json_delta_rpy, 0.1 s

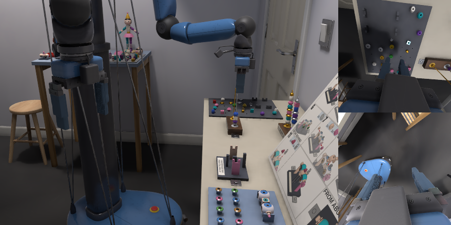R 373 -410 167, 0 0 -100, 0 -100 0, 94. L 438 245 85, 0 0 -100, 43 -90 0, 26. Base. Camera 887 -777 403, -57 74 -36, 80 61 -1

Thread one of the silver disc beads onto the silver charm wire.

{"left": {"position": {"x": -6.6, "y": 15.4, "z": -10.2}, "rotation": {"roll": -0.5, "pitch": -0.1, "yaw": 1.6}}}
